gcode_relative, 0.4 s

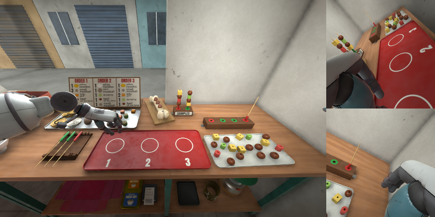R 633 -574 270, 0 0 -100, 100 0 0, 119, tips 21 -14 152, 30 130 154, 6 130 155. L 607 340 77, 12 -13 -98, -42 89 -17, 8, tips 22 -38 154, 24 -78 155, 9 -54 93. Base. Head 10 34. Camera 241 15 507, 82 14 -56, 17 -98 0

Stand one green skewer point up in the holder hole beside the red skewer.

T2 G91 G1 X-24.8 Y89.5 Z-1.6 A5.6 B-5.5 C-4.4 S7.6
